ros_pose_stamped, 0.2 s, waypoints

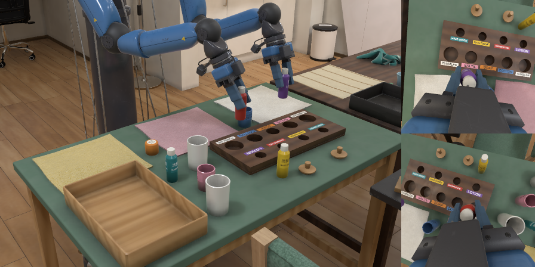R 609 80 929, 43 25 -87, 50 -87 0, 33. L 543 310 917, 42 0 -91, 0 -100 0, 34. Base. Camera 1554 -715 1458, -73 50 -46, 57 82 -1
right_pose: {position: {x: 0.6094, y: 0.0796, z: 0.9285}, orientation: {x: -0.934, y: -0.247, z: -0.249, w: 0.066}}
right_gripper: {position: 0.0328}
left_pose: {position: {x: 0.5433, y: 0.3098, z: 0.9171}, orientation: {x: 0.977, y: -0.001, z: 0.214, w: 0.002}}
left_gripper: {position: 0.0337}
base: {forward: 0.0000, left: 0.0000, turn_left: 0.000}

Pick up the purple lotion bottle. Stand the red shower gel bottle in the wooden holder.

right_pose: {position: {x: 0.6083, y: 0.0795, z: 0.9294}, orientation: {x: -0.934, y: -0.247, z: -0.250, w: 0.066}}
right_gripper: {position: 0.0274}
left_pose: {position: {x: 0.5426, y: 0.3100, z: 0.9184}, orientation: {x: 0.977, y: -0.004, z: 0.215, w: 0.002}}
left_gripper: {position: 0.0279}
base: {forward: 0.0233, left: 0.0051, turn_left: 0.012}
